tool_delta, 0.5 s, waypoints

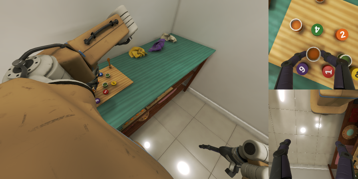R 423 618 34, 0 100 0, -67 0 74, 126, tips 0 -74 146, 0 74 147. L -296 542 420, -30 94 13, 39 0 92, 34, tips 0 26 145, 0 -24 146. Base. Head 48 51. Camera 595, 0 78 63, 100 0 0

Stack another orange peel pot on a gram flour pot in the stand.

R500500500 L584430489508500478485t500490497i500514496 B500500500 E500500
